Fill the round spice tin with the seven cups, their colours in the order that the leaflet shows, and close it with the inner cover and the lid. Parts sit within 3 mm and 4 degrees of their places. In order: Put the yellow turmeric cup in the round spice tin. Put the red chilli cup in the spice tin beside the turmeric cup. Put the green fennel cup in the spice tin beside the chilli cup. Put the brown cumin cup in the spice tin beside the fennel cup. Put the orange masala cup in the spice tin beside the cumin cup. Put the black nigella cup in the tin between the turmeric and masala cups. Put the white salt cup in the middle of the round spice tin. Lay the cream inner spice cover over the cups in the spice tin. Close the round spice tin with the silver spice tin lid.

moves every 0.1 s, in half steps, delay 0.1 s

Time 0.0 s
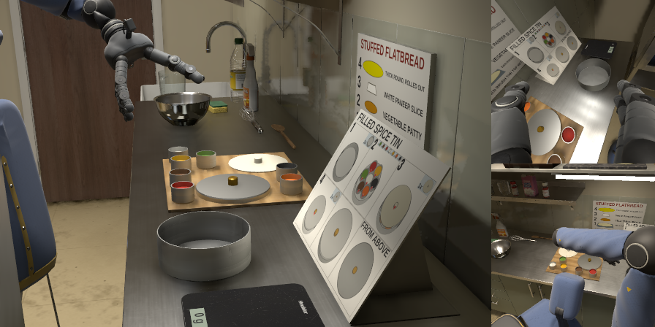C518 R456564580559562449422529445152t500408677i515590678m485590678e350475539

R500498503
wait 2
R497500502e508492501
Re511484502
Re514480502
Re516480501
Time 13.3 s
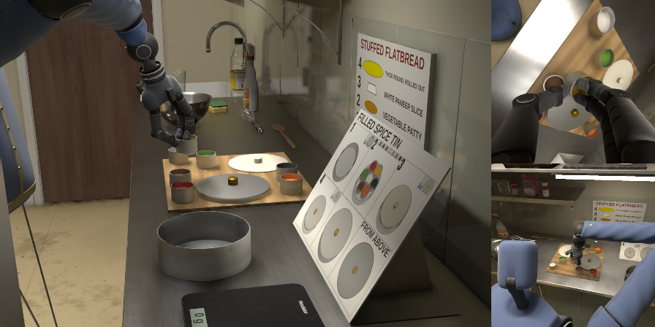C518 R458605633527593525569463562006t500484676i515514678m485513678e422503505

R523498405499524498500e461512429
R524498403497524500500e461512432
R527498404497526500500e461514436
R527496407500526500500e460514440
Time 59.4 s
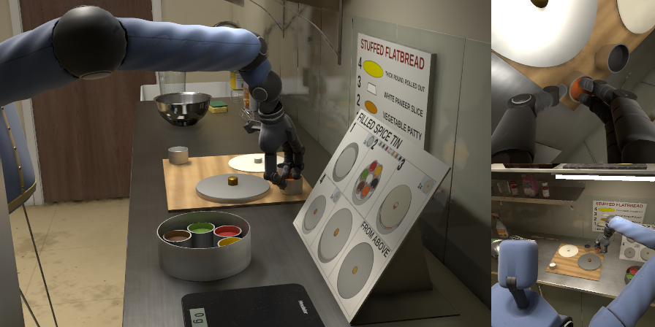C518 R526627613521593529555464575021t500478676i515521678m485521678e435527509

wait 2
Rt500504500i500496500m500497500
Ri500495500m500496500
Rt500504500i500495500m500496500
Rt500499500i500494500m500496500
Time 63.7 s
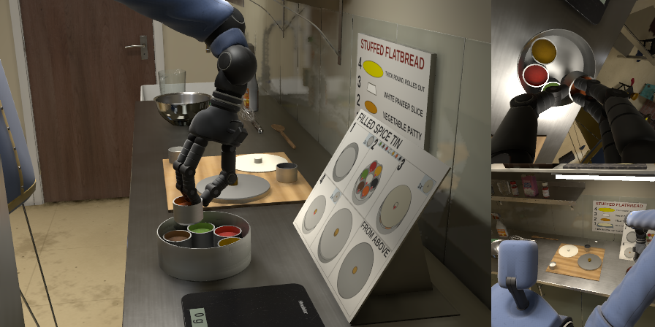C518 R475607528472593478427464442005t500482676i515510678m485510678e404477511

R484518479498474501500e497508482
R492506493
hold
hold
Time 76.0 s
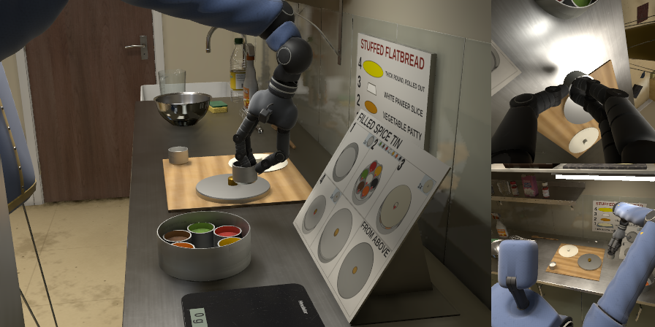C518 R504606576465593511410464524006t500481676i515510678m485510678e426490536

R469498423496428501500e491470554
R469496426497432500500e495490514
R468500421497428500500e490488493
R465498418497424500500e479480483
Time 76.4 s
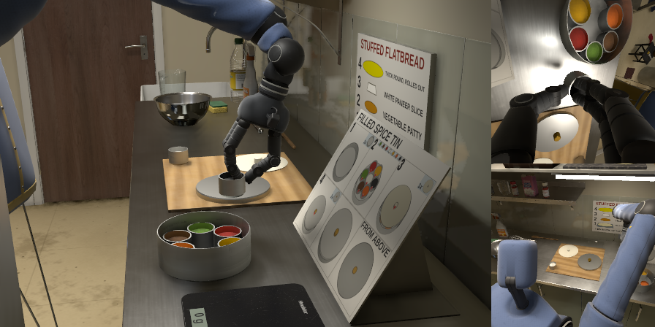C518 R498606559465593491410464474006t500481676i515510678m485510678e422484538

R464496419497424500500e473476471
R463496418496424501500e464476457
R463496418497424500500e458474444
R464498417498424501500e449476433
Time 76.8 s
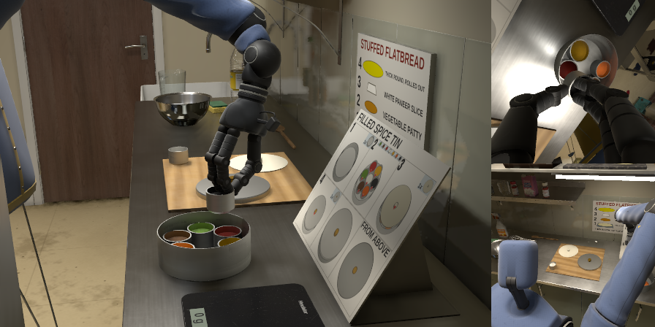C518 R490606540476593473439464429006t500481676i515510678m485510678e412477527

R464502419497428500500e449486423
R468508429497434500500e450494418
R477514450500452500500e465504434
R484516469500470500500e483512455
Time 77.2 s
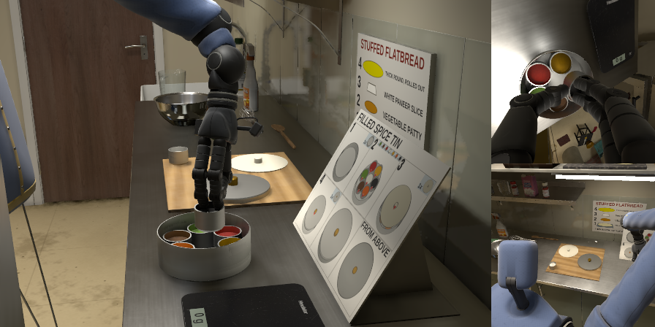C518 R484608523493593464482464408006t500481676i515510678m485510678e401474511

R493510488
R497500500499496498500
hold
hold
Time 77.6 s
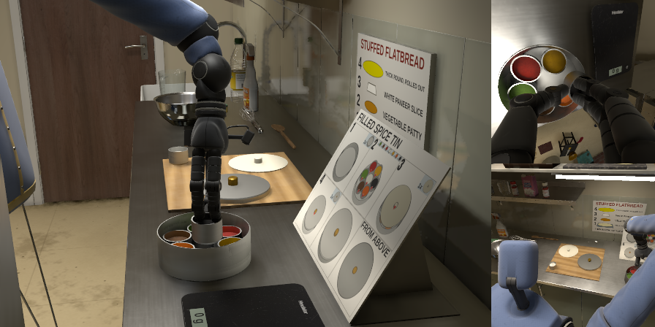C518 R483610520497593464491464407006t500481676i515510678m485510678e399475508

hold
hold
hold
R498496501
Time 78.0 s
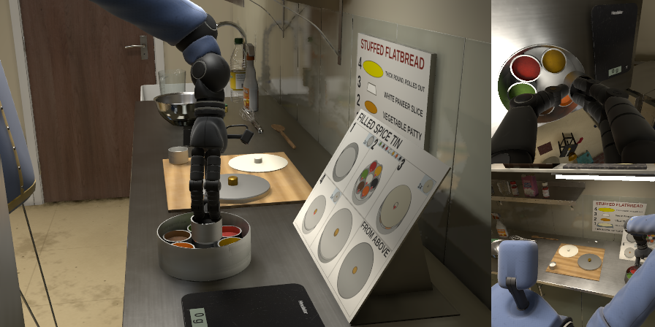C518 R483610520497593464491464407006t500481676i515510678m485510678e399475508

hold
R498496501
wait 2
R498500501e511516492
R500504500e514524482
R500512500e516530478
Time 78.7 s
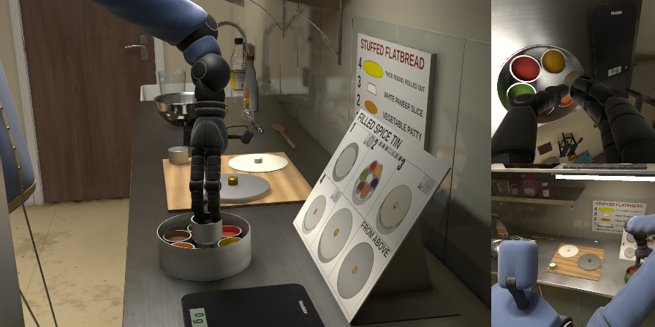C518 R483610519497593464491464407006t500481676i515510678m485510678e400477505

R498520504e519532478
R498528504e520530487
R498532504
R497534502
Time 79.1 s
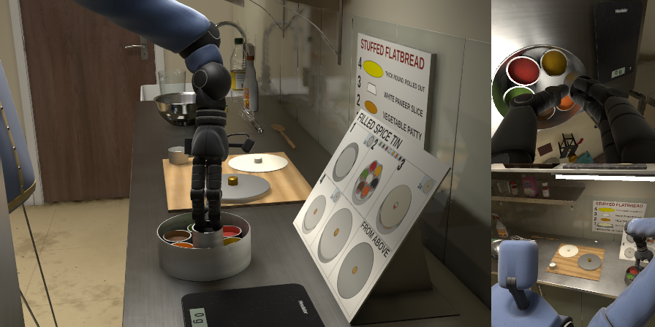C518 R483616519497593464491464407006t500481676i515510678m485510678e403482502

R498534501
R498532501
R500526503
R498518504
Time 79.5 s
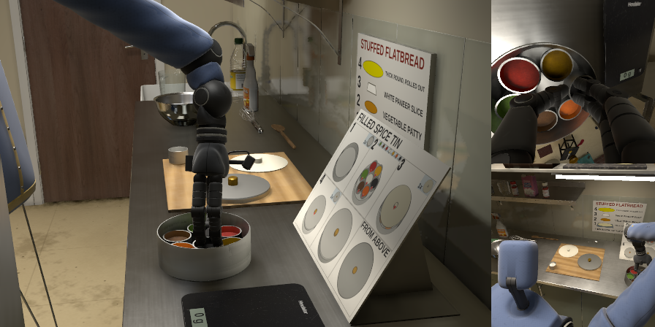C518 R483624519497593464491464407006t500481676i515510678m485510678e406486501

R497512502
R497506502
R497502502
hold
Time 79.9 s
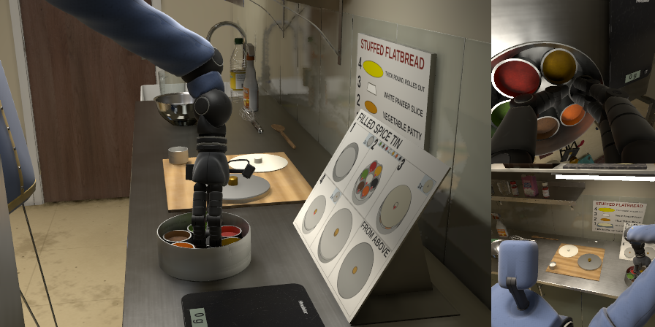C518 R483627519497593464491464407006t500481676i515510678m485510678e407488501

R500496503
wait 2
Rt500508497i500494498m500495498
Rt500503499i500498499m500498499
Rt500499500i500501500m500501500
Rt500498500i500502500m500502500
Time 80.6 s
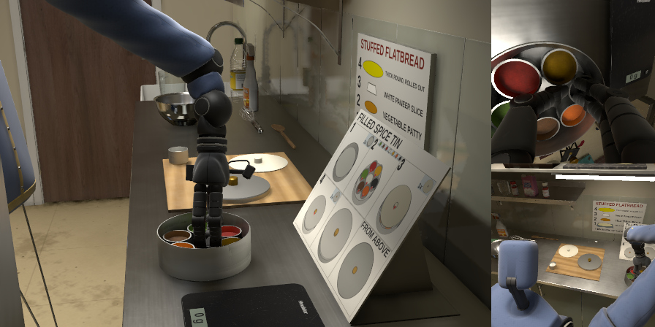C518 R483627519497593464491464407008t500480676i515511678m485511678e407488501

Rt500497500i500503500m500503500
Rt500496500i500504500m500504500
Rt500495500i500510500m500510500
Rm500510500
Ri500505500m500506500
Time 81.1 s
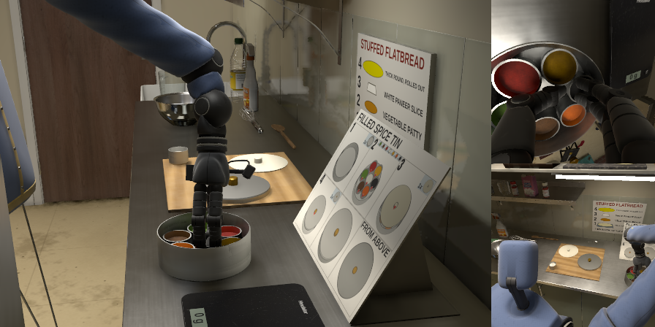C518 R483627519497593464491464407020t500475676i515518678m485517678e407488501

hold
Rt500502500
Rt500504500
hold
hold
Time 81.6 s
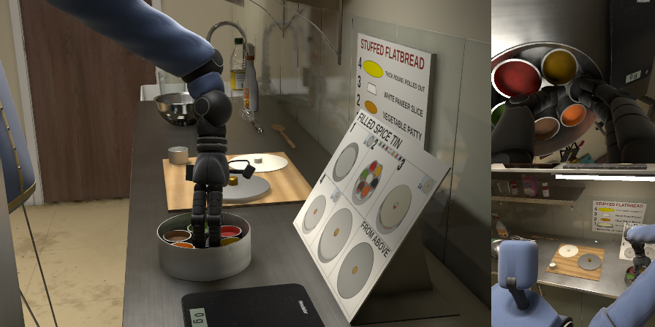C518 R483627519497593464491464407022t500476676i515521678m485521678e407488501

R497494502
R497480502
R498458504
R496434508503502498500
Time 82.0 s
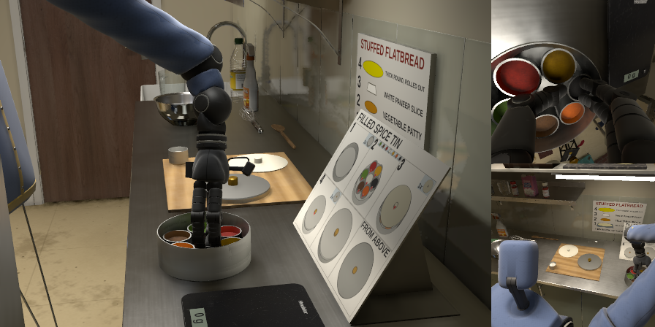C518 R483623519497593464491464407020t500478676i515521678m485521678e405485501

R493420513508506494500e458468484
R489430528520512487500e440480450
R484450545531516479500
R482470546535518473500
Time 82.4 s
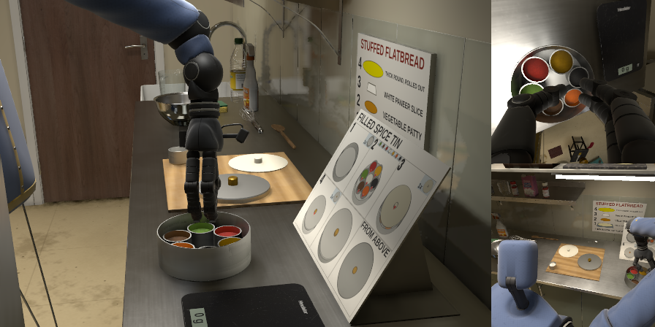C518 R481609526505597478480479404020t500478676i515521678m485521678e392481490

R484484545531516474500
R489492538524512479500e459548420
R492496529516510485500e475556431
R494498515e489542456
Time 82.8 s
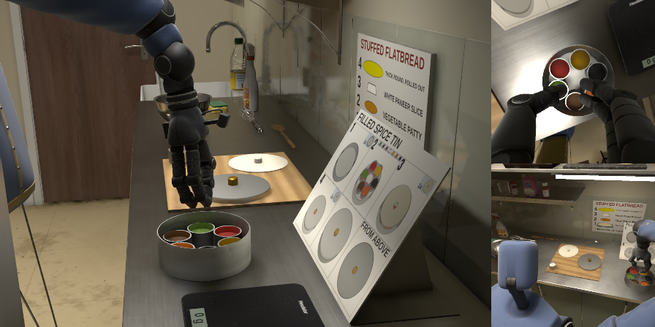C518 R479607534519598494469500405020t500478676i515521678m485521678e382489474

R496498505503502498500e497520482
hold
hold
Rt500499500i500501500
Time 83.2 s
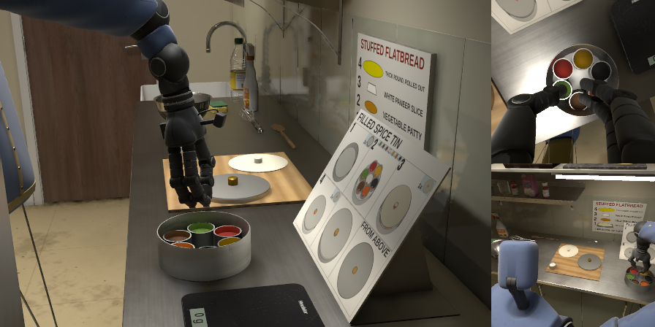C518 R479607534520598495468502405020t500478676i515521678m485521678e381491472

Rt500490504i500510503m500510503
Rt500470508i500532507m500528506
Rt500450505i500548504m500551504
Rt500447497i500557496m500553498
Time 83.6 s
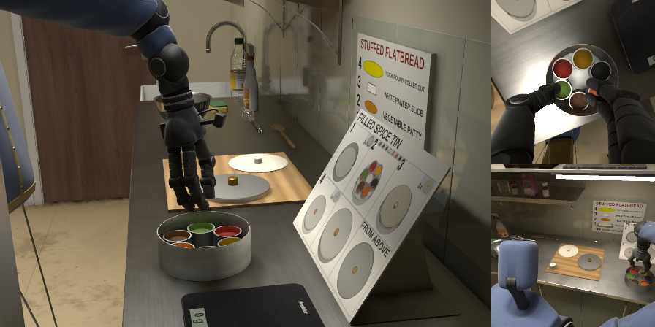C518 R479607534520598495468502405078t500448684i515550685m485549684e381491472

Rt500461493
Rt500479494m500522494
Rt500490497m500511497
Ri500503499
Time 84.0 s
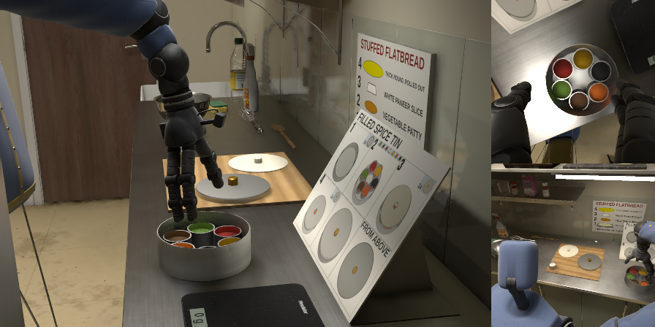C518 R479607534520598495468502405152t500409677i515589678m485589678e381491472

R498494504t500503500i500496500m500496500
R495484514t500512500i500488500m500488500e504516489
R493474528499500496500m500489500e506522485
R490476556500500490500t500510499i500490499m500490499
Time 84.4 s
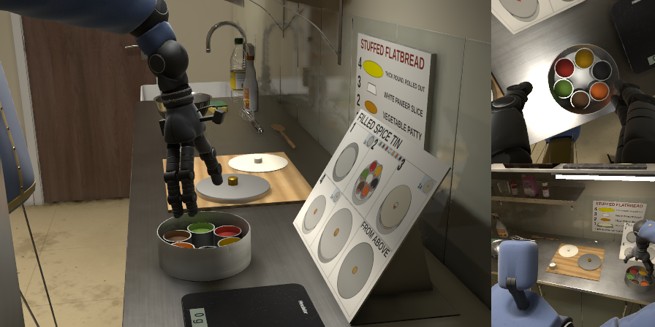C518 R478604537522597495468503405138t500418677i515579679m485579679e382493470

R483484583502500489500t500508499i500489499m500489499
R481494600502498486500t500507500i500489500m500489500
R480502603503498485500t500506500i500488500m500488500e527494525
R479506604506500485500t500507500i500487500m500488500e527492529
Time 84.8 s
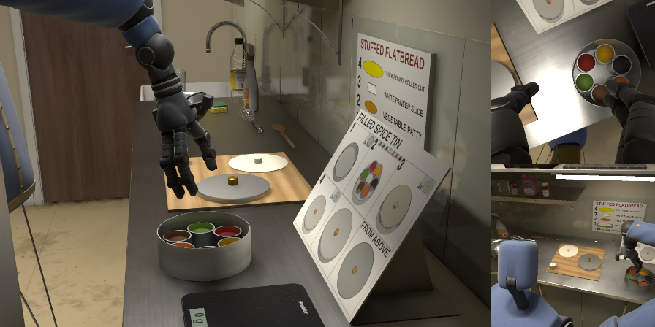C518 R475603557532595497469507405116t500427677i515566678m485566678e387490476

R479506604507500487500t500507500i500488500m500488500e531494531
R478506603509498488500t500508500i500488500m500488500e534496535
R479506604510498490500t500509500i500488499m500488500e536496538
R480506603510498493500t500509500i500488494m500488495e539496541
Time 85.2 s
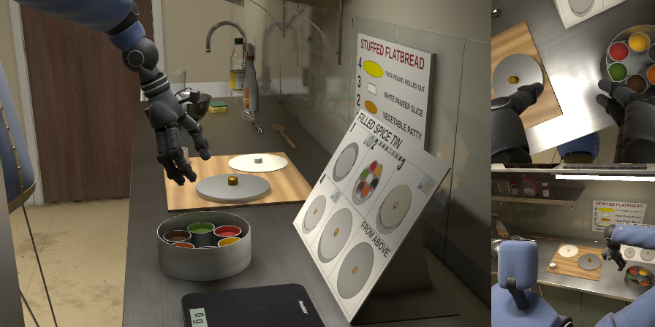C518 R471604580540591502470515406091t500437677i515551678m485551678e395487487

R480506603511498494500t500509500i500491494m500489491e541498544
R480504603512498496500t500510500i500495493e541498547
R479504604510496497500t500510499i500498496e540500550
R479506601510496500500t500511492e541502554
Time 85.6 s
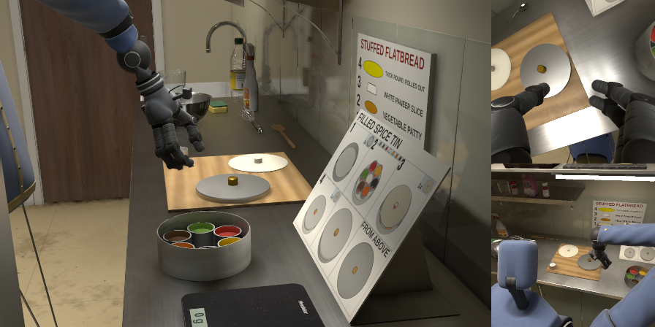C518 R467606603543590509472523407068t500449677i515541670m485540669e404485501

R480506603510498503500t500502499i500499499m500499499e541502557
R480504603509498506500t500503501i500496499m500497499e542504561
R479506604508498507500t500503495i500501500m500501500e541506564
R480504603508498507500t500506497i500498500m500499500e539506568
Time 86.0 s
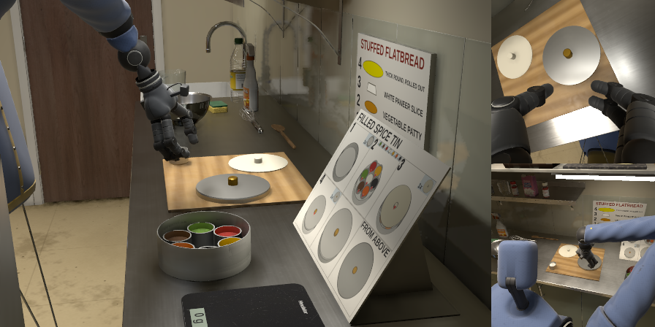C518 R462608626540590515472528408060t500456674i515539669m485539668e414484517

R480504603506498508500t500509495i500496499m500496499e539506571
R479504604504498512500t500500497i500501500m500501500e538508576
R480506603503498513500e536512581
R482506605501498512500e533512583
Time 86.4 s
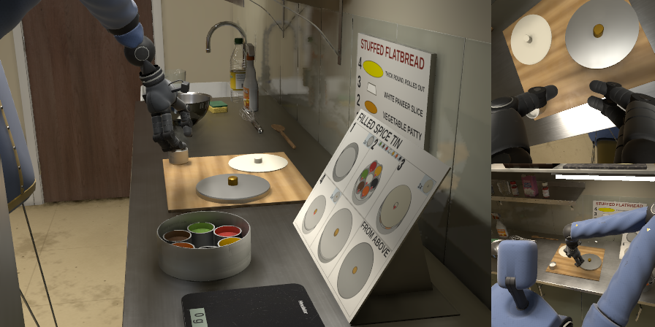C518 R458609649532593518471528408056t500459668i515539669m485539668e421484536

R480504603500500513500e530512588
R479504604498500514500e528514592
R480508603497500515500e526516596
R481516597495500514500e524522595
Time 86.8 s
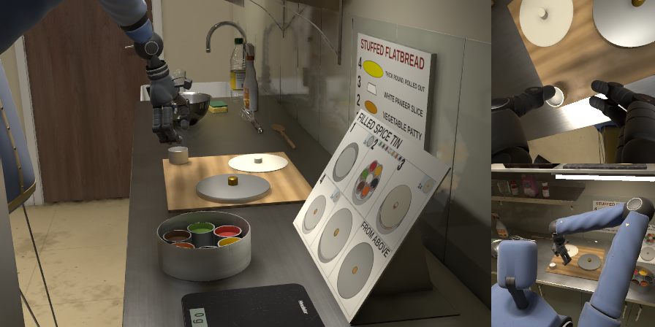C518 R454611672522596516468522408059t500458668i515540669m485540669e427486559

R483522586496500511500e521526584
R488528557498500507500e518526557
R495528529e515522529
R497516510e512514509
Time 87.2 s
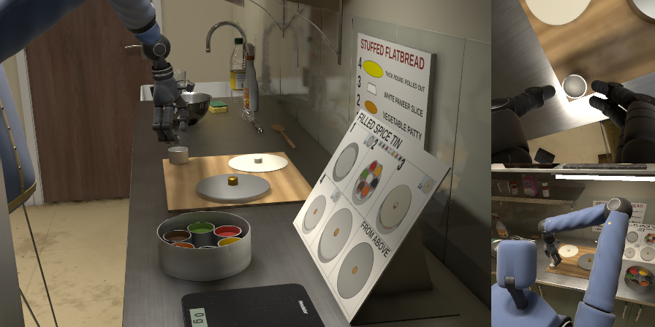C518 R451617685516598513466518408059t500458668i515540669m485540669e430491573

Re506508498
R497498500
hold
R498500501500500503500
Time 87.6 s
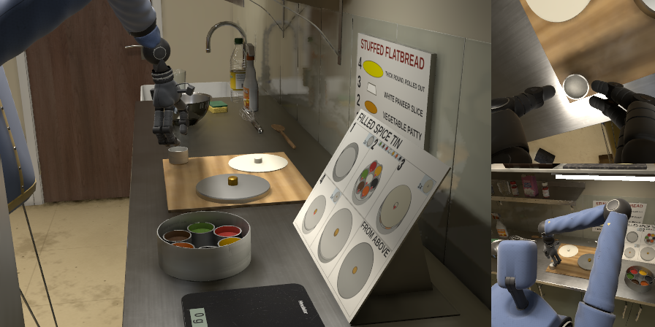C518 R451618685516598514466518408059t500458668i515540669m485540669e431491573

R498508504494500509500
R499516506488500514500
R498522507487500515500
R499526506487500515500
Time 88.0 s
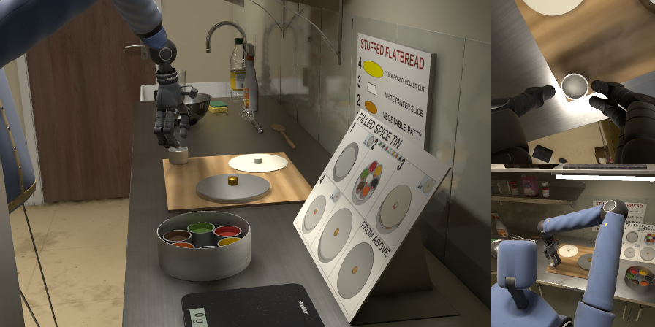C518 R451621686507600507465509407059t500458668i515540669m485540669e432494579

R500526503488500511500
R500520500492500509500
R497514500
R497508500
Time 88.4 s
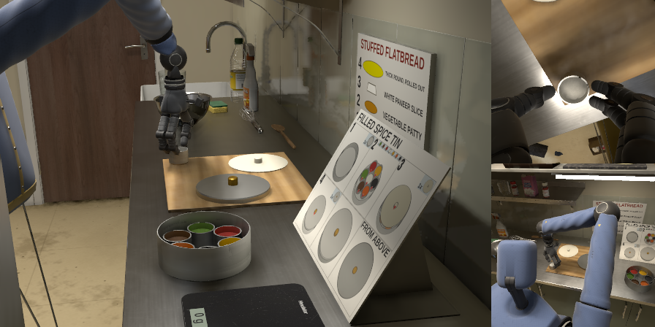C518 R451627686500600501465500406059t500458668i515540669m485540669e434498585

hold
R498500501
hold
hold
Rt500502498i500496494m500496494
